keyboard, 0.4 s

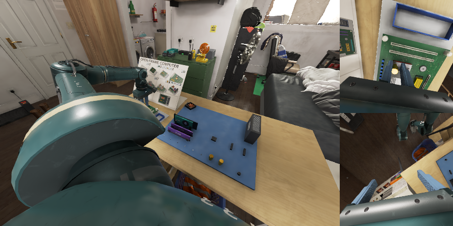R 397 203 -148, 0 100 1, -54 -1 84, 110. L -161 434 597, -1 100 1, -63 0 -78, 21. Base. Head 57 40. Camera 498, 0 64 77, 100 0 0

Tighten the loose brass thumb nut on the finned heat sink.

L> a5 w17 x1 B 0 0 0.1
